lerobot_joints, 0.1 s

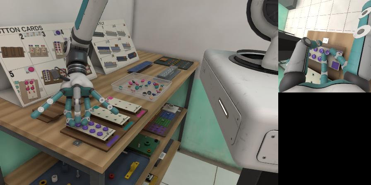R joints 27 59 91 29 71 20, 490 -91 49, -27 66 -70, 27 -64 -72, 32, tips 0 -25 146, 112 -37 130, 15 18 146, -15 18 146, -110 -36 132. Torso joints 780. Base. Camera 264 410 393, 9 -91 -41, -99 -13 8
{"j1.pos": 27.4, "j2.pos": 59.1, "j3.pos": 90.6, "j4.pos": 29.5, "j5.pos": 71.0, "j6.pos": 19.9, "grip.pos": 20, "thumb_x.pos": 0.0, "thumb_y.pos": -25.0, "thumb_z.pos": 146.4, "index_x.pos": 112.4, "index_y.pos": -36.8, "index_z.pos": 129.5, "middle_x.pos": 15.4, "middle_y.pos": 17.9, "middle_z.pos": 146.0, "ring_x.pos": -15.3, "ring_y.pos": 18.0, "ring_z.pos": 145.8, "little_x.pos": -110.2, "little_y.pos": -35.6, "little_z.pos": 131.7, "t1.pos": 780.1, "forward.pos": 0.0, "left.pos": 0.0, "turn_left.pos": 0.0}

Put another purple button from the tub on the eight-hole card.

{"j1.pos": 27.3, "j2.pos": 58.9, "j3.pos": 91.0, "j4.pos": 29.6, "j5.pos": 70.9, "j6.pos": 19.9, "grip.pos": 28, "thumb_x.pos": 0.0, "thumb_y.pos": -28.1, "thumb_z.pos": 146.4, "index_x.pos": 112.6, "index_y.pos": -37.0, "index_z.pos": 129.7, "middle_x.pos": 16.9, "middle_y.pos": 25.9, "middle_z.pos": 147.0, "ring_x.pos": -16.8, "ring_y.pos": 26.0, "ring_z.pos": 146.8, "little_x.pos": -114.0, "little_y.pos": -36.9, "little_z.pos": 128.7, "t1.pos": 779.9, "forward.pos": 0.0, "left.pos": 0.0, "turn_left.pos": 0.0}
